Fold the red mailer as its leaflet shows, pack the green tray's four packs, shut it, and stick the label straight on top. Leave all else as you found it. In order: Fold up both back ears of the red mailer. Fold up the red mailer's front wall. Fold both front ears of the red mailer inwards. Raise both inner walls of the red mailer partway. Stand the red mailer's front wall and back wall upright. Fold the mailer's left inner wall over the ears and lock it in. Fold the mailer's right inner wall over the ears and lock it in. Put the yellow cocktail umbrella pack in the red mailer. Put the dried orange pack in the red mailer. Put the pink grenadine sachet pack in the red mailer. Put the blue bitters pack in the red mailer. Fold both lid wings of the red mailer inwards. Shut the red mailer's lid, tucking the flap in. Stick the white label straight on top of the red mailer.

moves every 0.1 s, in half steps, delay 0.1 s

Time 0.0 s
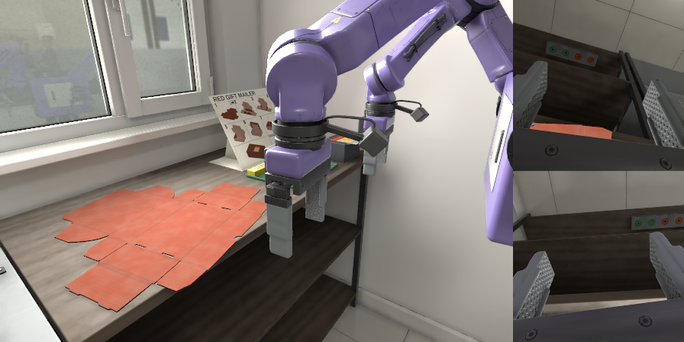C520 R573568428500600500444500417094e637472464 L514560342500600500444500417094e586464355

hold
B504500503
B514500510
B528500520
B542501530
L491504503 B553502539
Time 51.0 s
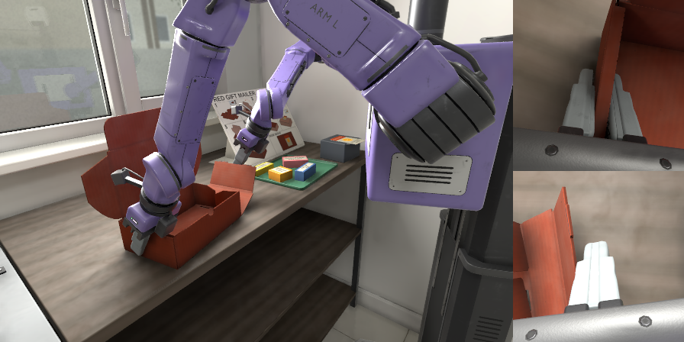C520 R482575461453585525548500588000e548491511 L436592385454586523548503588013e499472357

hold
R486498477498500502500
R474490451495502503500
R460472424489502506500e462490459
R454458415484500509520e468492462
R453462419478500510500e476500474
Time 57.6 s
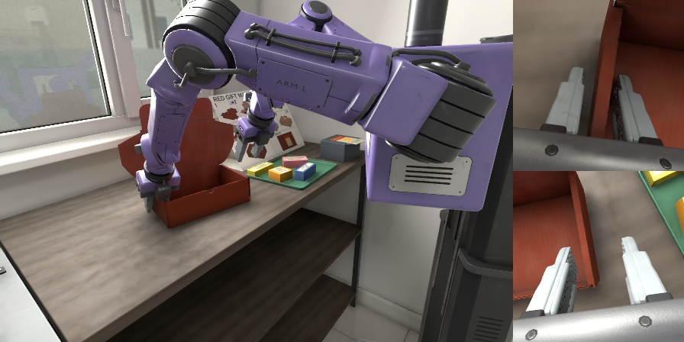C520 R491566456470585544583500556045e543476494 L428591432467585541582505557030e485495355

L495500503502500502500
L495484503
L501452492
L509422473
L511404451
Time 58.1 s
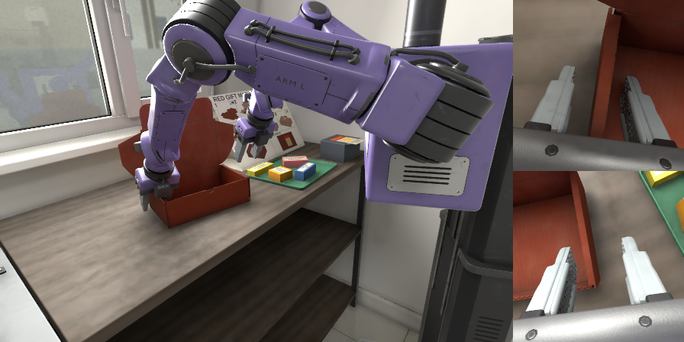C520 R490566456470585544583500556045e543476494 L428587432466585541582505557045e487490352

L505410436e513456411
L489424421e510478398
L477442413e506498397
L471460420e503512411
L474474437e500520429
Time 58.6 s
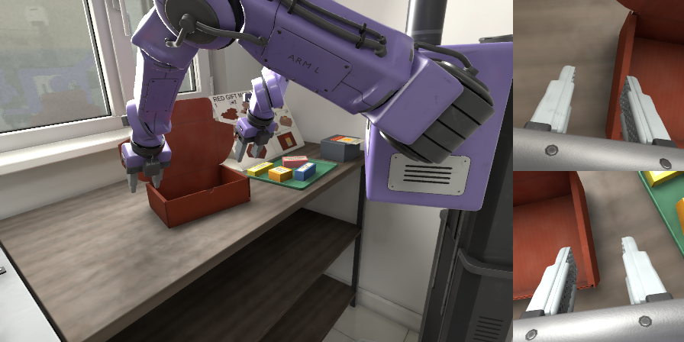C520 R490566456470585544583500556045e543477494 L427570419466584541582505557045e489484336

L486488463e497520457
L493496484
L498500498
hold
hold
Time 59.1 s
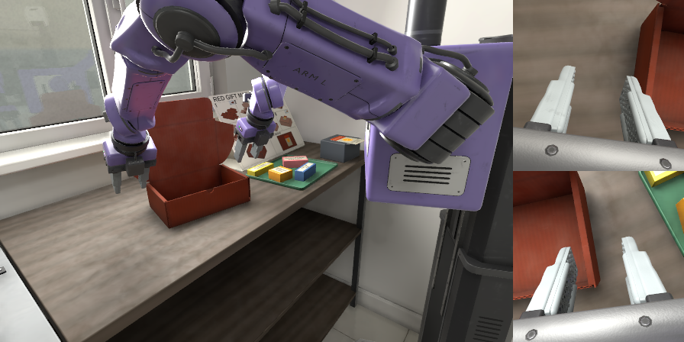C520 R490566456470585544583500556045e543476494 L424567410466584541582505557045e489487326

hold
hold
R502500500 L502500500
R504500499 L504498501
L504498499
hold
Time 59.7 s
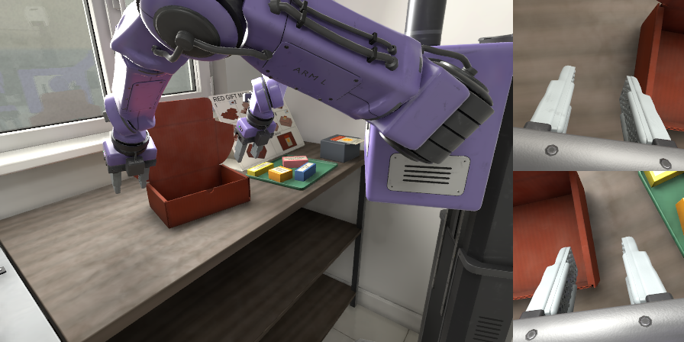C520 R490566456470585544583500556045e543476494 L424567410466584541582505557045e489486326

R500498500
hold
hold
R511498518494514499500e511502518
R525498541488532500508e527502533
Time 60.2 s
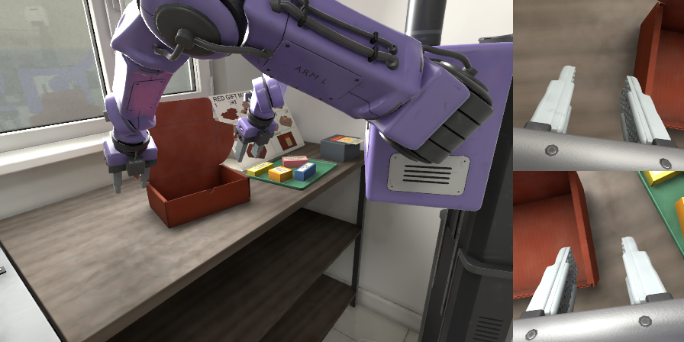C520 R491566456470585544583500556045e543476494 L424567410466584541582505557045e490486326

R543502570482558499500e544500550
R553508590478578498513e557498557
R557514603478590498500e559500557
R556520607482596497507e558504553
R548524608489596496500e546508540
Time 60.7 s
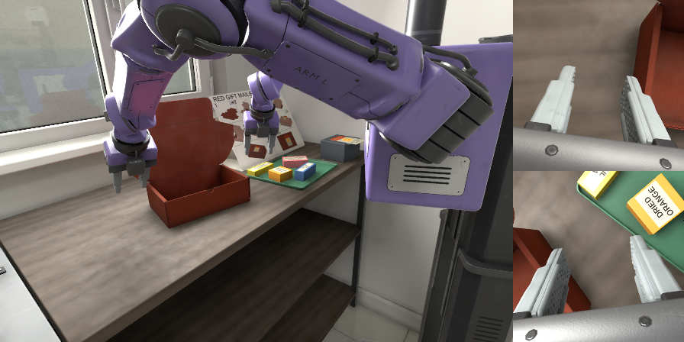C520 R500567473492591540599505509067e552476504 L425566410466584541582505557045e490486326

R538528610493598493509e531510530
R514528608499598492500e506512513
R492530602504592490500e480516501
R472534578505562493500e465524494
R464536555505530497500
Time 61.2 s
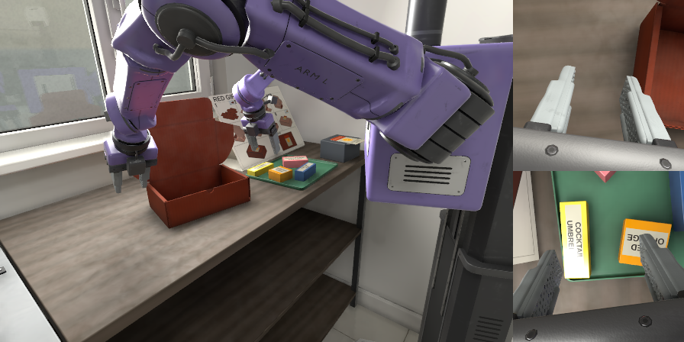C520 R504574498526592530578499437076e556480510 L425566410466584541582505557045e490486326

R475528526
R488514512
R498502502
hold
hold
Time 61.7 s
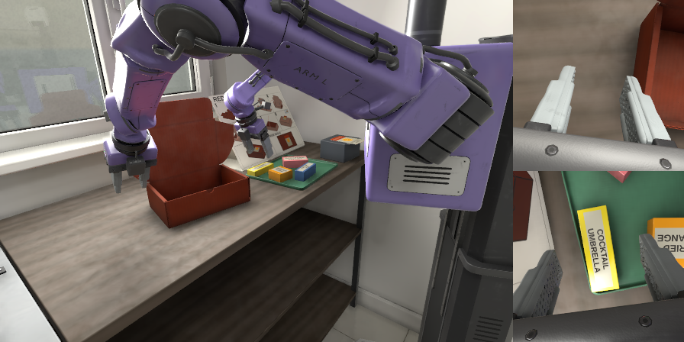C520 R501578501527591531576500434076e553483510 L425566410466584541582505557045e490486326

R500518502500500500486
R499538504
R501558506
R501564506e481534507
R501554506
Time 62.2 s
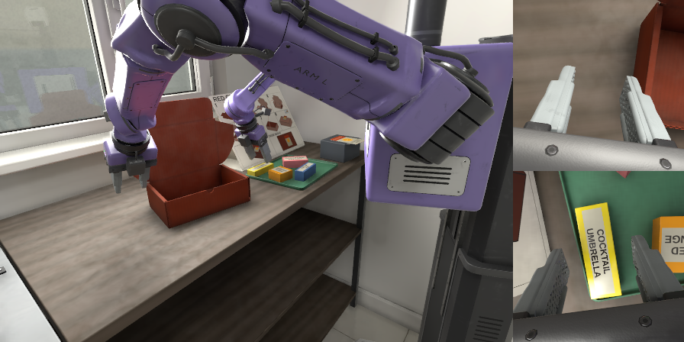C520 R501586502527591531576499434062e550487510 L424567410466584541582505557045e490486326

R499540504
R500520502
hold
hold
R500500500500500502470
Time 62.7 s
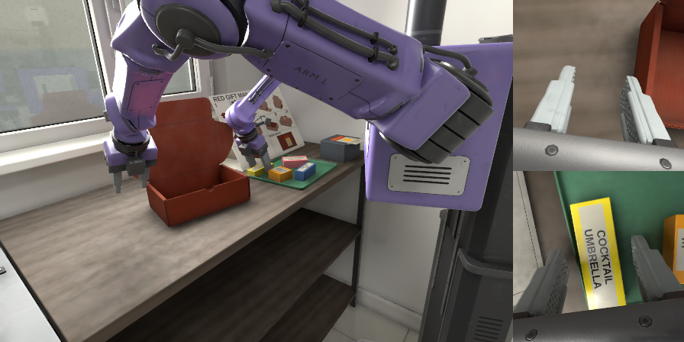C520 R501591502527591531576500435062e548490510 L424567410466584541582505557045e489486326

hold
hold
hold
hold
hold
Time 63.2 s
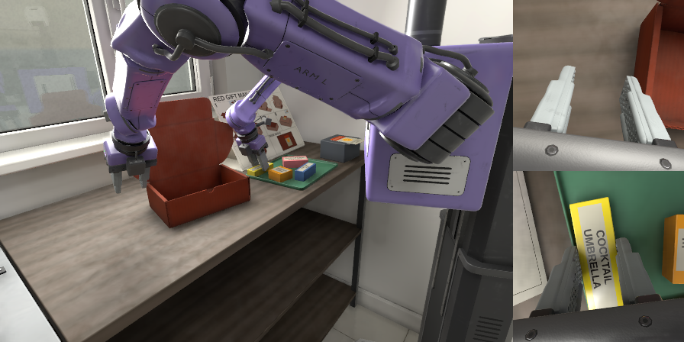C520 R501591503526592530576500435035e548489510 L425567410466584541582505557045e490486326

R502474498
R509446495
R528414478e544448502
R548402458500496500500e555440499
R540412424498478500500e542446491
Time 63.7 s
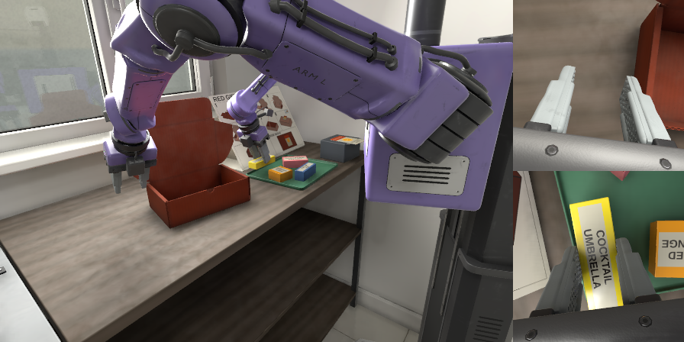C520 R505579499526592530576500435035e555482511 L424567410466585541582505557045e489486326

R516436395494456501500e516462480
R477456376489438502500e479478468
R445466371489432502500e457490458
R420470375491428503500e438498449
R409474379495428503500e431508443
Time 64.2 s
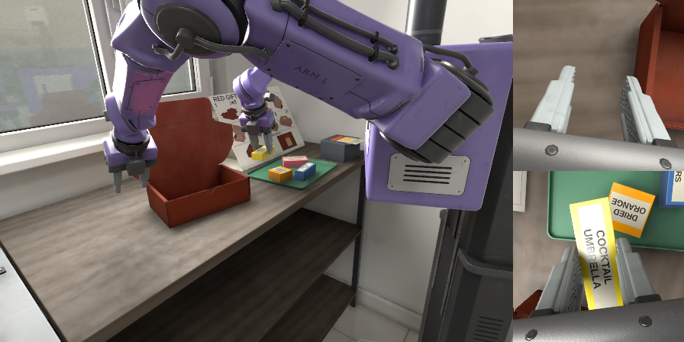C520 R502568477512594533594499467035e554476506 L424567410466584541582505557045e490486326

R398478385497426504500e429516441
R391482392499426504500e428526437
R381490400504426503500e428538437
R374496409505426505500
R366506420507426505500
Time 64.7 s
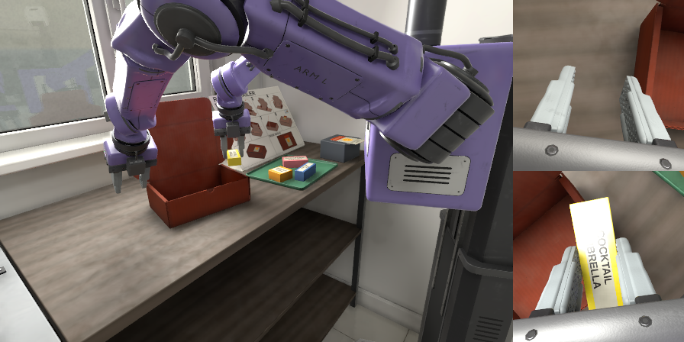C520 R476564452490593534596500527035e535482489 L425567410466584541582505557045e490486326

R366512430509430506500
R387524448508450503500
R419530464506472503500e461554455
R457524480
R481514491
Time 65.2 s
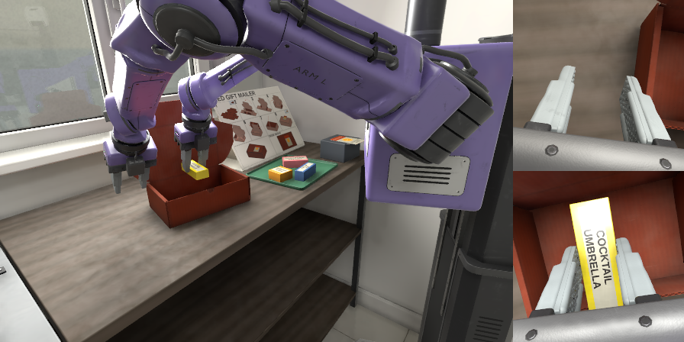C520 R454568441478592534582499557035e526492479 L424567410466584541582505557045e490486326

hold
hold
hold
R500520500
R500542502
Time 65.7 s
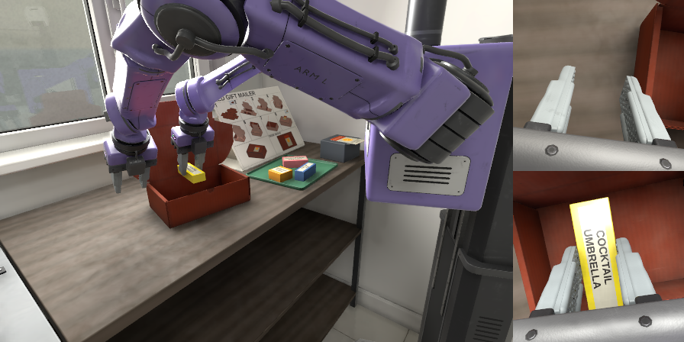C520 R453569441477591533582500557035e524494477 L424567410466584541582505557045e490486326

R502566502500498500500
R502576502e488540500
R502582500e486546498
R500580500
R500564500
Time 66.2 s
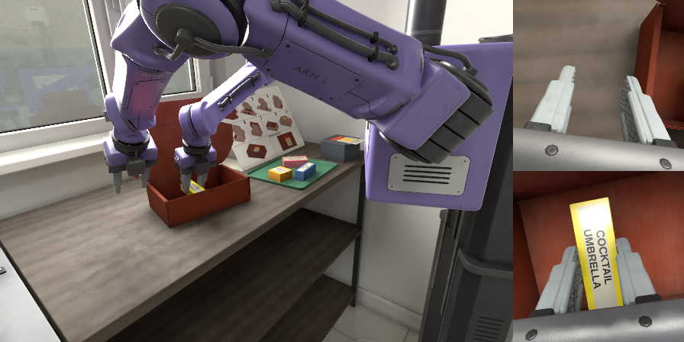C520 R453584441477591533581500558035e522501477 L424566410466584541582505557045e489486326

R500544500500500502507
hold
hold
R500500500
R500500500
hold
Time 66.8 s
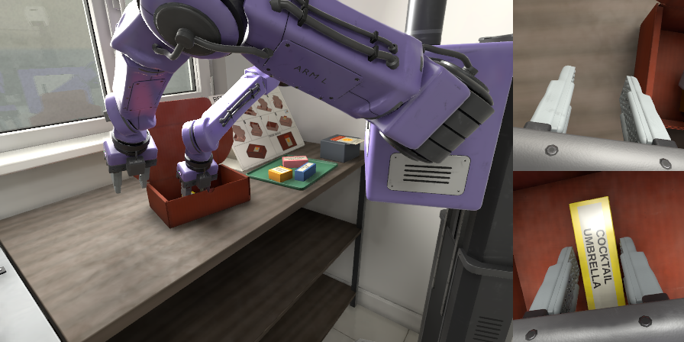C520 R453592441476591533581500558042e521506476 L425567410466584541582505557045e489486326

hold
R500476500
R502446500
R508406501e517448517
R522386504e526436527
R556396518e540428550
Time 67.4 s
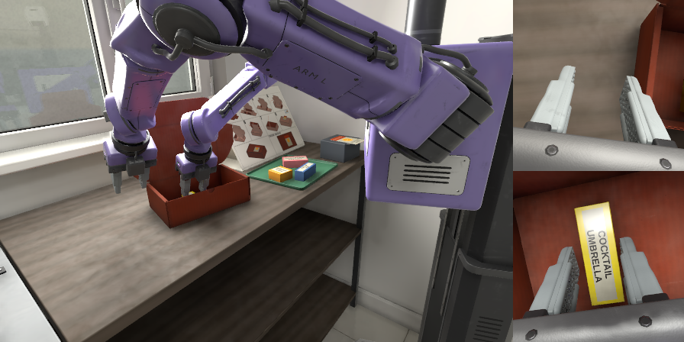C520 R454581441476591533581501558042e523498478 L424567410466584541582505557045e489486326

R592422534498500498500e553426568
R617448549493500493500e567438591
R626462558488500488508e578456603
R624474566479498480500e589480617
R623486574472498475514e600504625
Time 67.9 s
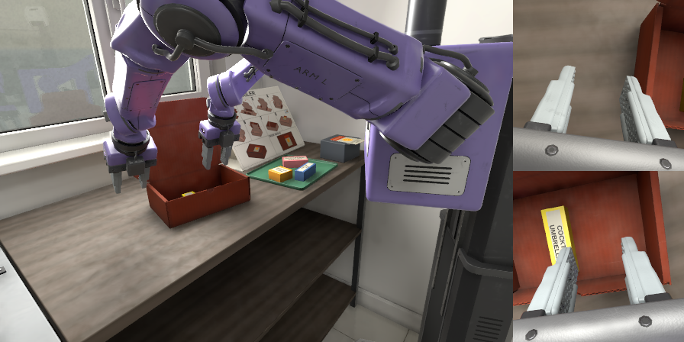C520 R472567448478593530581501559050e534487493 L425567410466584541582505557045e489486326

R615500583466498472500e610528627
R610512592464498471515e620546618
R599526598464498471500e622562604
R592538601464496471515e621572586
R581548603464496471500e614576569
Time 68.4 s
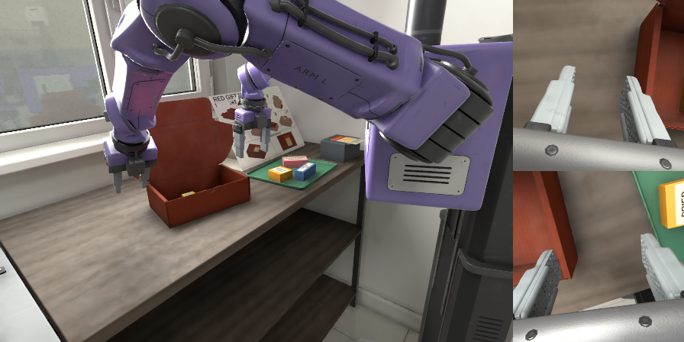C520 R497567466495600506580501560079e559493519 L425567410466584541582505557045e489486326

R576554602466496472500e603572550
R560550588472498477500
R547540569481498482500
R526524539
R511510516497500495500
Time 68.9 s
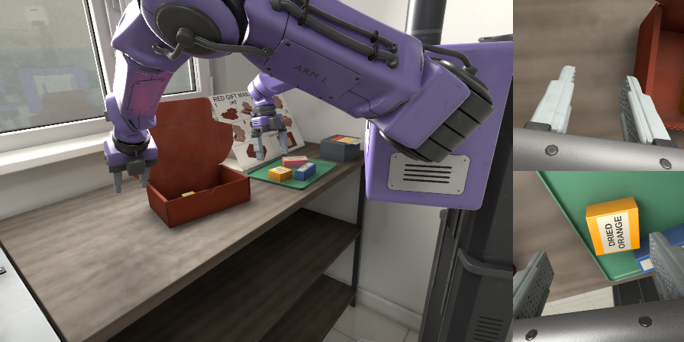C520 R513577488514597481578501562094e581507530 L425566410466584541582505557045e489486326

hold
R500500500
hold
R502504500500500500490
R507520497500498500500
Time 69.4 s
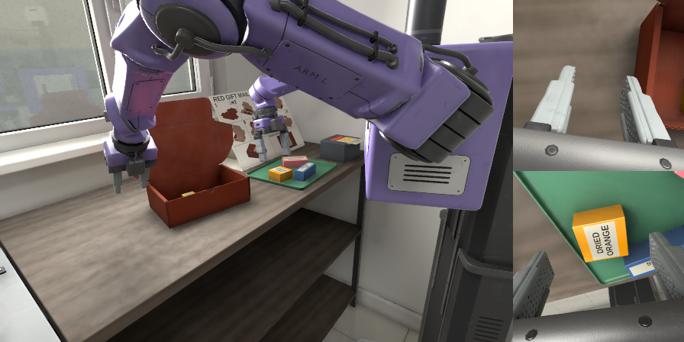C520 R513578489515597481578500562094e582508530 L424567410466584541582505557045e489486326

R512538492 L500500500
R517556487
R517564485500498500500
R515554486
R512540490
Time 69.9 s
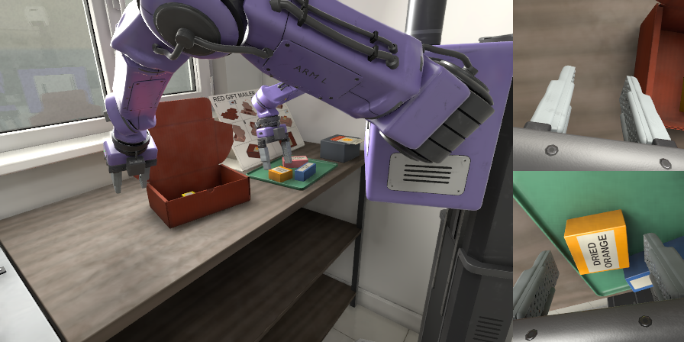C520 R516588487515597481578500563084e581510530 L424567410466584541582505557045e489486326

R507520495
hold
hold
R500500500500500500471
hold
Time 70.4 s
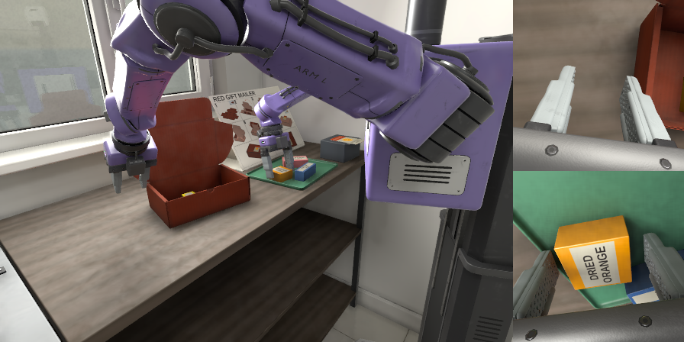C520 R517592486515597481577500563084e581511530 L425567410466584541582505557045e489486326

hold
hold
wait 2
R498474500
R489448496
R461426481e469472491
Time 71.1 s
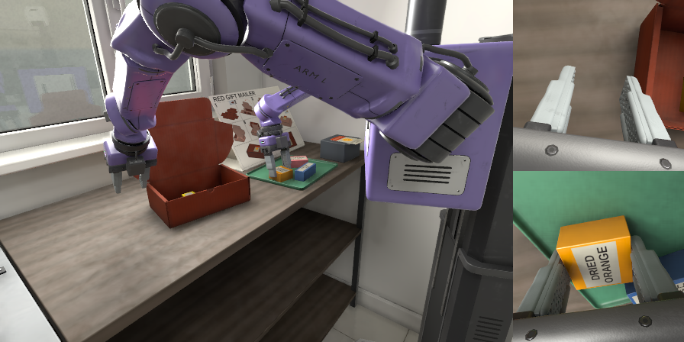C520 R517591486515597481577500563057e581511530 L424567410466584541582505557045e489486326

R432420460502504500500e434460480
R419418431506528499500e418448471
R418416409508556501500
R425422394510580502500
R424432389510588504500
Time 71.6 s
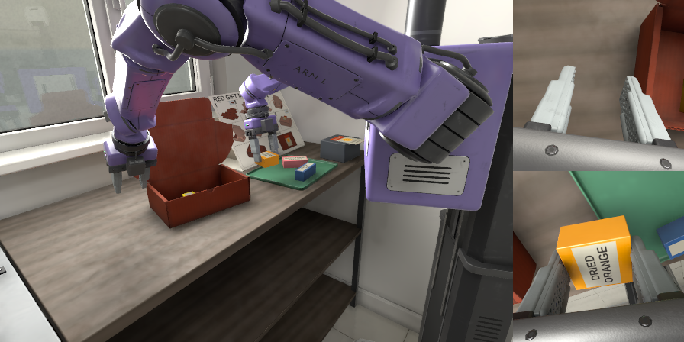C520 R502572473511598482589498546057e565498524 L424567410466585541582505557045e489486326

R416446388508590503500e417432431
R403460390503592505500e414440420
R391474394499592504500e412452410
R383488401497592506500e414460400
R378502410497592508500e417476394
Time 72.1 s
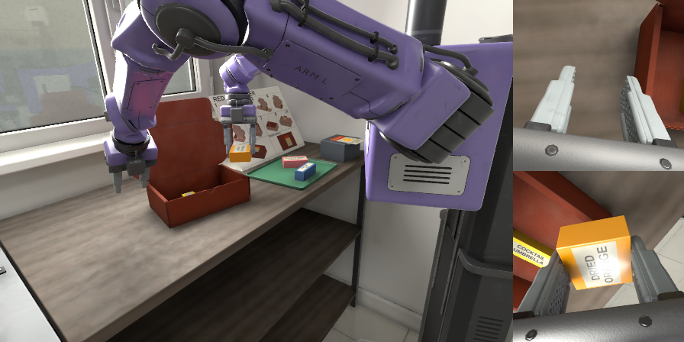C520 R485562451498599484599499486057e550487510 L424567410466584541582505557045e489486326

R372512417495590507500
R367524426491590507500
R367530434488584508500
R389536450493558507500
R416534467495528505500
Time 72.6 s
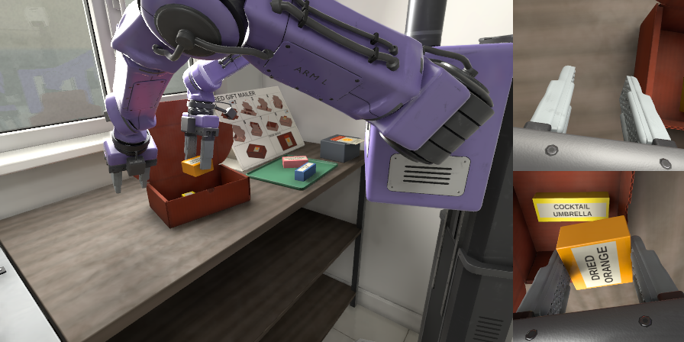C520 R454566432483598486563500423057e529487481 L424567410466584541582505557045e490486326

R452524486
hold
hold
hold
hold
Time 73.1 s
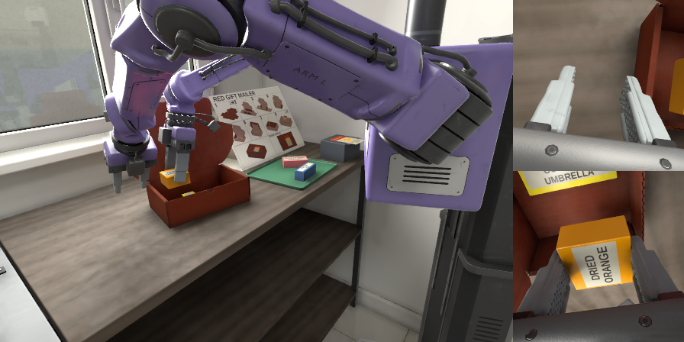C520 R445570429481597486558499419057e526491477 L424567410466584541582505557045e490486326

hold
hold
R499500504
hold
hold
hold
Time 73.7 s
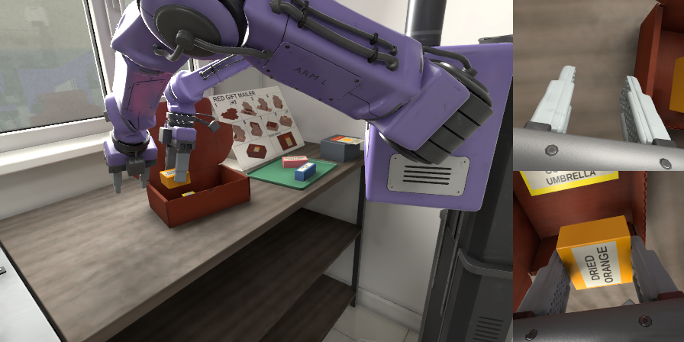C520 R445570429480597486558500419057e526491477 L424567410466584541582505557045e490486326

R500520500500502500500
R500542500e492520501
R502566498e486532498
R500576500e486538498
R502584500502500500500e485542493
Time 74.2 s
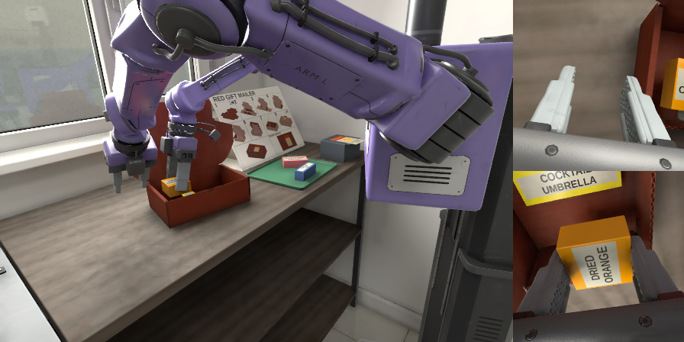C520 R445577429480597486557500418057e524494477 L424567410466584541582505557045e490486326

R500582500
R500564498
R500542500500500502507
hold
R502506500
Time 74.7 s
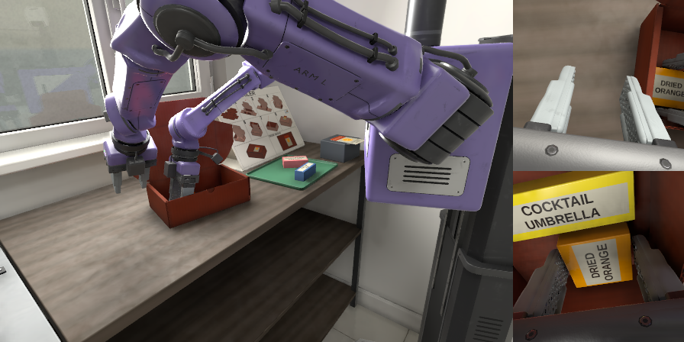C520 R445592429480597486557500418064e521502475 L424567410466584541582505557045e490486326

hold
hold
R500500500
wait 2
R500472500
R502442500
R512400502
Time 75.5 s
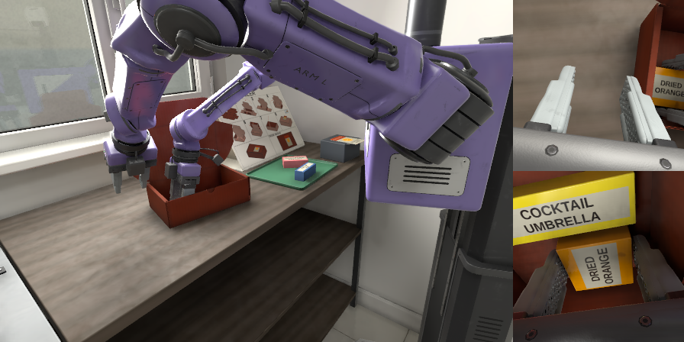C520 R446592429480597486558500418064e522502475 L424567410466584541582505557045e490486326

R529380509500496498500e533428530
R565394534507478497500e550426562
R599426562511454498503
R621458586515428496500
R628470595517412495507
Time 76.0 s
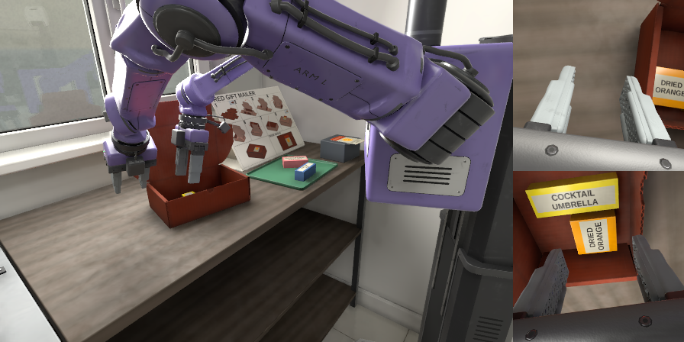C520 R455571434482597487566503425064e530487485 L424567410466584541582505557045e489486326

R627478601517402493500e584498612
R624484605517398493504e589512609
R621490608514396490500e593528606
R618496614512396490505e597534594
R613502619508396489500e603544587
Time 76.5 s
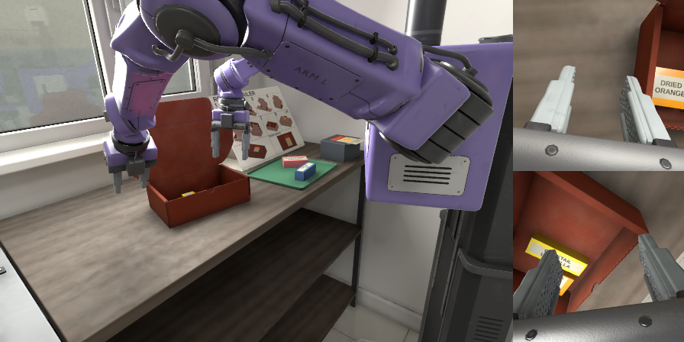C520 R482565456493599490599506488075e550486510 L424567410466584541582505557045e489486326

R611508623506398489504e606552577
R604514626502398486500e606560567
R602522627500398486508e606566555
R595530630498396486500e602568542
R589538631496396485500e594568531
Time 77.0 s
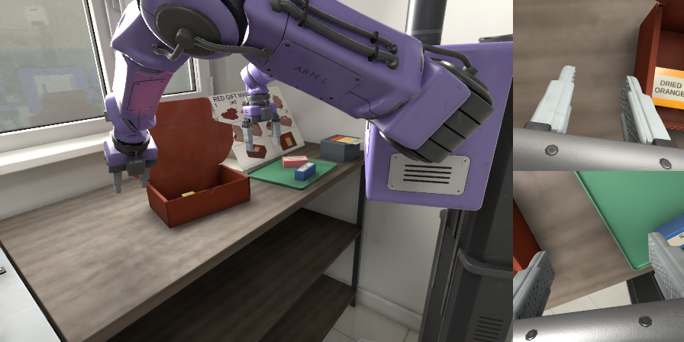C520 R508567485509599494574498567092e579501528 L425567410466584541582505557045e489486326

R583546632493398484500
R577552631491402482500
R564550613491418484500
R548540585492436488500
R528526550495462493500
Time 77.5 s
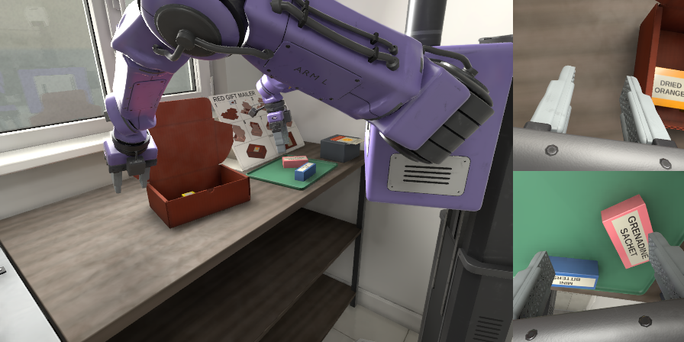C520 R524577512522598498512499599092e594513531 L425567410466584541582505557045e489486326

R512512522
hold
hold
hold
R510520502500500498486
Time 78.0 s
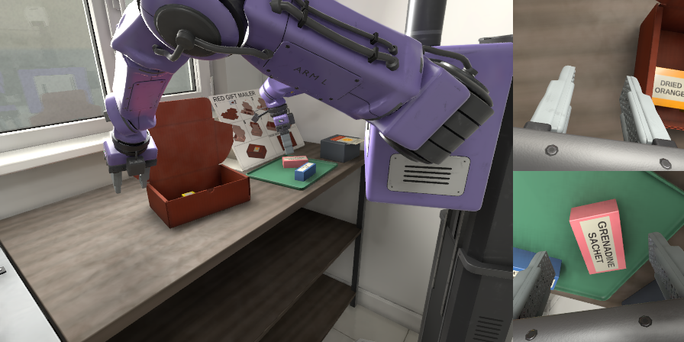C520 R527579516524597500500500600092e595513531 L424567410466584541582505557045e489486326

R520540501500498498500
R530558501
R530562501502496500500
R526554502
R520540501
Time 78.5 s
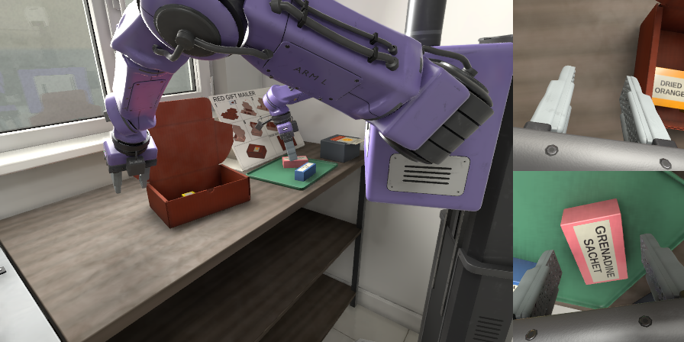C520 R532589516525597501498500600078e599517531 L425567410466584541582505557045e490486326

R510520502
R504508501
hold
R500500500500500500470
hold
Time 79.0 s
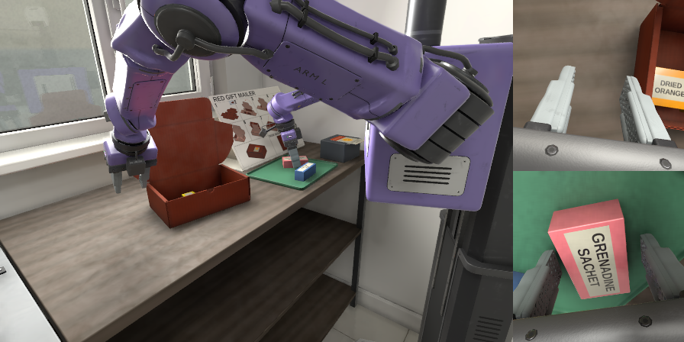C520 R533593517525597501498499600078e600517531 L424567410466584541582505557045e489486326

hold
hold
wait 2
R498474498
R493448493500502500500
R472420475502512502500
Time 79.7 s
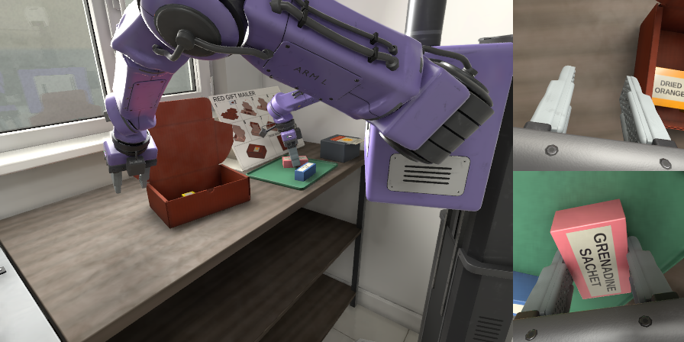C520 R534592517525597501498500600051e600517531 L424567410466584541582505557045e490486326

R449410453503528505500
R433418430508556510500
R428434414512580512500
R430452403512598514500e438458495
R431460397509604516500e435456491
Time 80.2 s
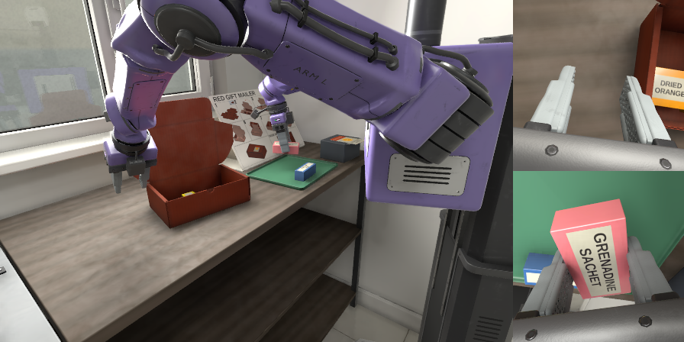C520 R523575506520598499526496596051e592510531 L424567410466584541582505557045e489486326

R431470393505606515500
R429474392504604515500
R425478394500604514500
R423482395498606512500
R418484398494606511500e420450458
